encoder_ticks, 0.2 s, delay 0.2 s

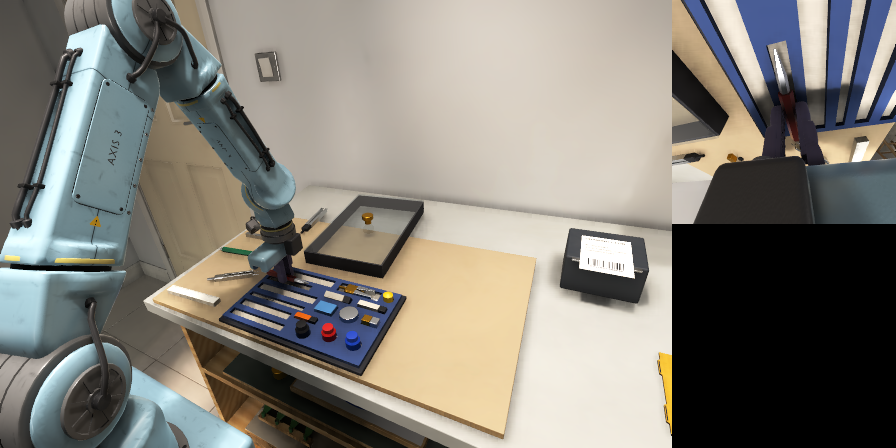R joints -16 36 -10 121 7 28 77, 485 67 48, 0 0 -100, -100 -2 0, 12. Torso joints 501. Base. Camera 16 -402 499, 72 50 -48, 51 -85 -12
1861,2455,1938,3427,2131,2366,2927,12,501,0,0,2048

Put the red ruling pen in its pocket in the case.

1865,2465,1943,3428,2138,2352,2926,0,502,0,0,2048
